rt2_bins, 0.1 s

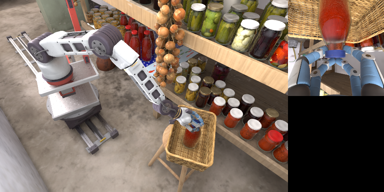R 954 576 179, 38 71 -59, -88 47 0, 36, tips 18 -27 146, 18 25 146, -18 5 147, -18 -9 147. Base. Camera 1269 76 959, -59 32 -74, 47 88 0

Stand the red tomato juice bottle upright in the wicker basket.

0 128 128 128 128 128 128 177 128 125 128 128 131 128 128 130 128 128 126 128 128 128 128
